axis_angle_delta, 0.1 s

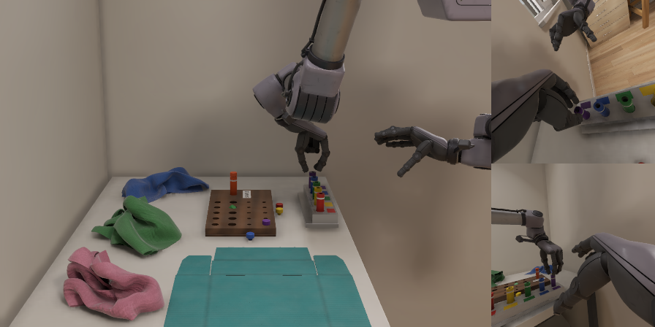R 489 61 132, -6 89 -44, 70 35 62, 96, tips 15 -12 123, 26 105 124, 5 106 125, -16 106 122, -40 102 103. L 521 251 92, 3 -3 -100, -34 94 -4, 20, tips 15 -29 125, 22 -64 125, 5 -64 125, -11 -40 66, -27 -37 59. Base. Camera -1129 424 533, 97 0 -25, 0 -100 0

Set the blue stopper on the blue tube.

right position: 0.0 0.0 0.0; thumb: 0.0 0.0 0.0; index: 0.0 0.0 0.0; ring: 0.0 0.0 0.0
left position: -0.3 0.1 0.7; gripper: 2.6; thumb: 0.0 0.4 0.0; index: 0.0 -0.4 0.0; middle: 0.0 -0.4 0.0; ring: 0.0 0.0 -0.1; little: 0.0 0.0 0.0
